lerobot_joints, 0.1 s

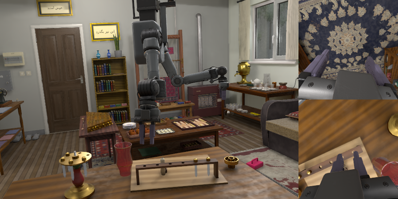R joints 3 25 80 80 32 -82 -18, 72 -843 1027, -3 -38 -93, -100 7 0, 27. L joints 18 -4 6 87 -22 -106 17, 525 228 995, 0 0 -100, 0 -100 0, 94. Torso joints 613. Base. Camera 216 -1709 1340, -14 98 -17, 99 13 -6
{"right_j1.pos": 3.2, "right_j2.pos": 24.9, "right_j3.pos": 79.7, "right_j4.pos": 79.5, "right_j5.pos": 31.5, "right_j6.pos": -81.8, "right_j7.pos": -18.4, "right_grip.pos": 29, "left_j1.pos": 17.6, "left_j2.pos": -4.2, "left_j3.pos": 5.8, "left_j4.pos": 87.3, "left_j5.pos": -21.9, "left_j6.pos": -105.6, "left_j7.pos": 16.9, "left_grip.pos": 100, "t1.pos": 612.6, "forward.pos": 0.0, "left.pos": 0.0, "turn_left.pos": 0.0}

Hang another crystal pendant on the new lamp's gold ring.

{"right_j1.pos": 5.4, "right_j2.pos": 24.1, "right_j3.pos": 73.5, "right_j4.pos": 78.6, "right_j5.pos": 33.0, "right_j6.pos": -80.6, "right_j7.pos": -15.5, "right_grip.pos": 29, "left_j1.pos": 17.6, "left_j2.pos": -4.2, "left_j3.pos": 5.9, "left_j4.pos": 87.3, "left_j5.pos": -21.9, "left_j6.pos": -105.6, "left_j7.pos": 16.8, "left_grip.pos": 100, "t1.pos": 612.6, "forward.pos": 0.0, "left.pos": 0.1, "turn_left.pos": 0.0}
